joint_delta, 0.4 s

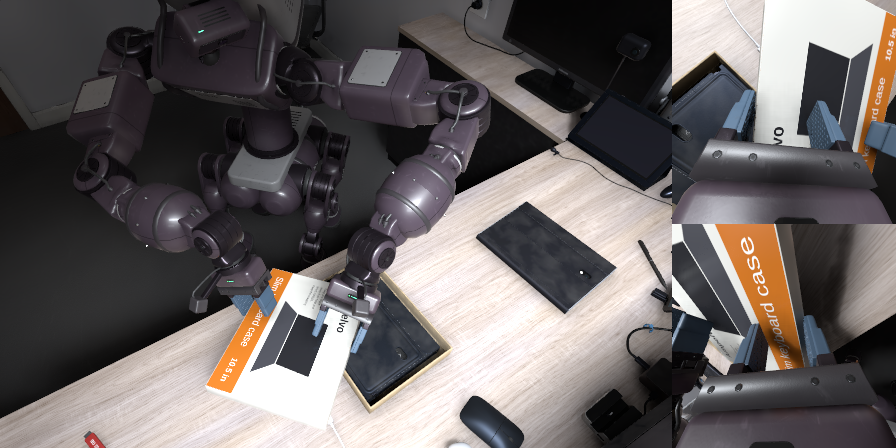R joints 121 14 -60 68 -121 72 82, 768 266 88, 27 41 -87, -3 -90 -43, 46. L joints 72 105 -42 106 -104 26 39, 796 437 101, 71 -20 -68, -11 -98 17, 65. Torso joints 40. Camera 1124 522 844, -61 -16 -78, -25 97 0

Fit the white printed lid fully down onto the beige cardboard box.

R499498471521453406390499 L447574495583264508862499
